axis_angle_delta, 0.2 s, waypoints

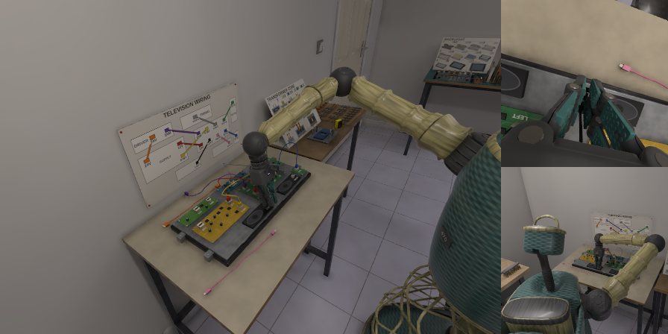R 701 -174 76, -20 9 -98, 44 90 0, 9. Base. Camera 584 549 718, 20 -81 -55, -98 -20 -7

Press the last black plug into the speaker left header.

position: 0.0 0.0 0.0; gripper: 1.9
base: 0.0 0.0 0.0
